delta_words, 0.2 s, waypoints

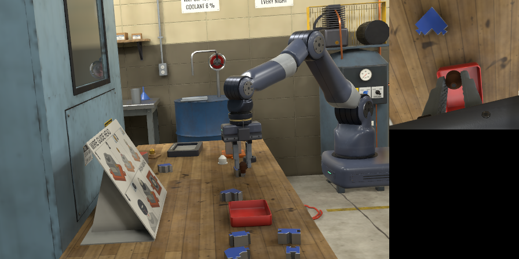R 119 341 1404, 0 100 0, 99 0 11, 24. Base. Camera 476, -1 16 99, 100 7 0

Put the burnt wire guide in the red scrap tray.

R left 2 down 10 near 50 tipaway 0 close 24 B500500500
